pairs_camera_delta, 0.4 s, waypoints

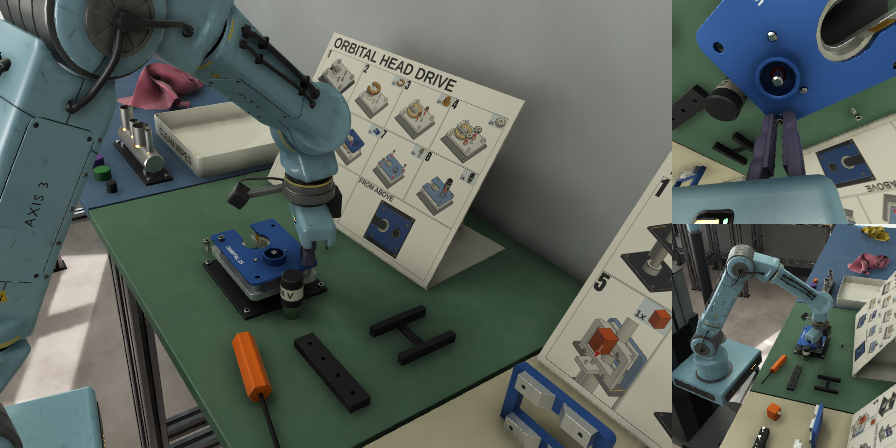R -41 38 846, -5 86 51, -23 -51 83, 8. Base. Camera 542, 5 -85 -52

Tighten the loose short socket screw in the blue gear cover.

position x=+4 y=+1 z=-1 rotation rx=-2.3 ry=+44.6 rz=+26.9 grip=-8 | base forward=+0 left=+0 turn_left=+0.0
